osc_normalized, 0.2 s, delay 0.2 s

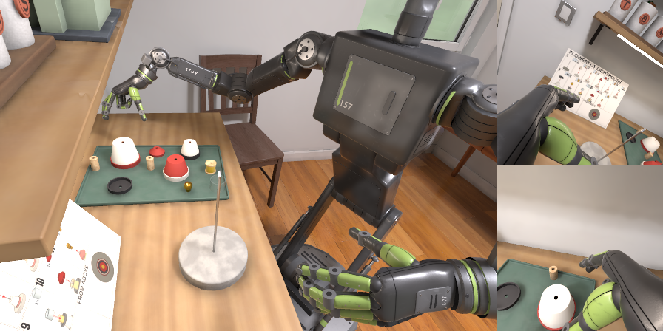R 480 -581 153, 27 40 -88, 82 -57 -1, 96, tips 15 -12 123, 23 106 124, 6 106 125, -10 40 66, -21 39 60. L 476 199 306, -1 -93 -38, -100 1 0, 96, tips 15 12 123, 21 -106 124, 4 -106 125, -13 -107 122, -28 -104 102. Base. Camera 756 286 625, -57 -57 -59, -76 64 12

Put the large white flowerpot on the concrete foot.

[0.022, 0.023, -0.063, 0.000, 0.000, 0.000, -1.00, 0.000, 0.000, 0.000, 0.000, 0.000, 0.000, 0.000, 0.000, 0.000, 0.000, 0.000, 0.000, 0.000, 0.000, 0.000, 0.000, -0.002, 0.001, 0.000, 0.000, 0.000, -1.00, 0.000, 0.000, 0.000, 0.000, 0.000, 0.000, 0.000, 0.000, 0.000, 0.000, 0.000, 0.000, 0.000, 0.000, 0.000, 0.000, 0.000, 0.000]
